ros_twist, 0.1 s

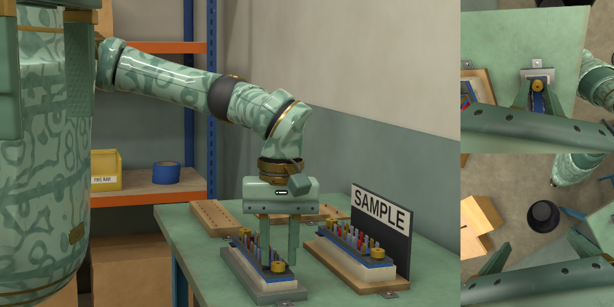R 341 -482 337, 0 0 -100, 0 100 0, 110. L 483 -22 66, 0 0 -100, -99 -14 0, 30. Base. Camera 528 -878 384, -14 97 -18, 99 14 1

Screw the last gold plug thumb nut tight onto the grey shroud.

right_twist: {linear: {x: 0.000, y: 0.000, z: 0.000}, angular: {x: 0.00, y: 0.00, z: 0.00}}
right_gripper: {position: 0.110}
left_twist: {linear: {x: -0.003, y: 0.001, z: 0.017}, angular: {x: 0.01, y: 0.00, z: 2.04}}
left_gripper: {position: 0.030}
cmd_vel: {linear: {x: 0.000, y: 0.000}, angular: {z: 0.00}}
